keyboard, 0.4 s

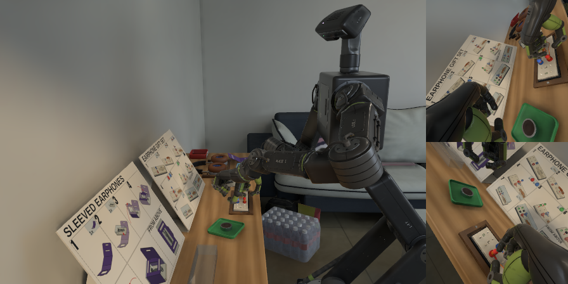R 119 534 1191, -8 100 -2, -95 -8 -29, 7, tips 17 31 106, 18 63 108, 6 43 74, -10 41 66, -21 40 59. L 25 457 1003, -34 94 5, 50 22 -84, 7, tips 18 -31 107, 18 -63 108, 6 -43 74, -10 -40 66, -21 -40 59. Base. Camera 567, -1 25 97, 100 3 0

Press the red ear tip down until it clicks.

R> a1 f8 s1 little 0 -1 1 L> x1
